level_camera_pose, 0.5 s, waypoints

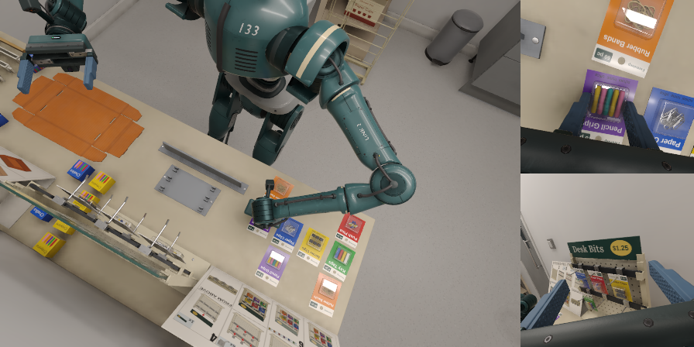R -379 467 388, 17 -1 -98, -98 -1 -17, 110. L 92 861 226, 11 97 20, 91 -2 -41, 46. Base. Camera 878, 8 91 40, 100 -9 0
R405617347517499402402499483110 L523715306511597520591498459046 B500500500

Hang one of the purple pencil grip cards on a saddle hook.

R405617347517499401401499483110 L517704305500600498591499459036
